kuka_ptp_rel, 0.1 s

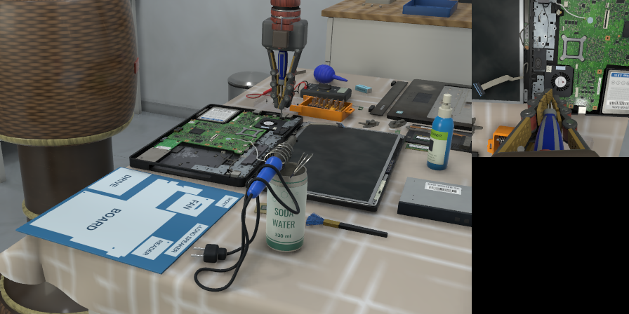R joints 19 30 40 85 0 24 90, 550 -178 66, -1 0 -100, -95 32 1, 11. Torso joints 265. Base. Camera 416 -1443 457, 2 92 -39, 100 -2 1

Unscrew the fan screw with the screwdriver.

PTP_REL {A1 0.09, A2 -0.08, A3 0.14, A4 0.09, A5 0.49, A6 -0.51, A7 -12.15}
GRIP(1.4)
